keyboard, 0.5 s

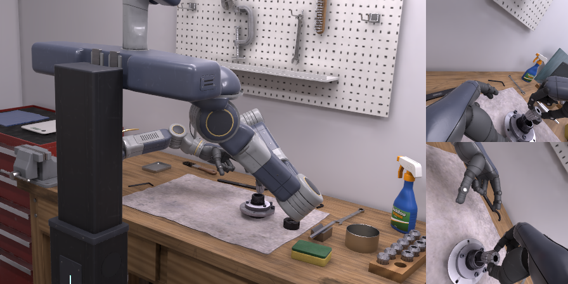R 173 556 1648, 21 98 -4, 18 1 98, 12, tips 15 28 124, 15 65 125, 7 45 63, -10 43 56, -22 42 51. L 97 560 1751, 51 47 -72, -81 0 -58, 93, tips 15 7 124, 24 -101 125, 7 -101 125, -10 -40 66, -22 -39 59. Base. Camera 677, 1 26 97, 100 -4 0

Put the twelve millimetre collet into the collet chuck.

R> a1 f3 w1 x12
